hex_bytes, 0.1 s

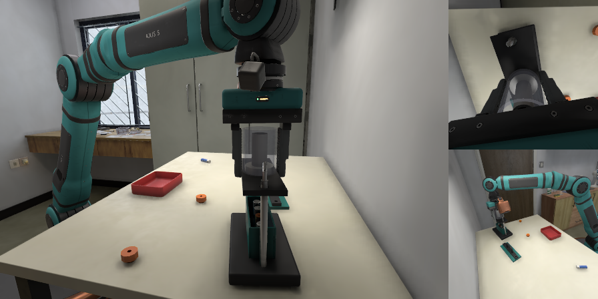R 53 108 348, 0 100 0, -100 0 4, 55. Camera 1090, 0 22 98, 100 2 0

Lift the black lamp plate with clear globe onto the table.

800800744800800800961
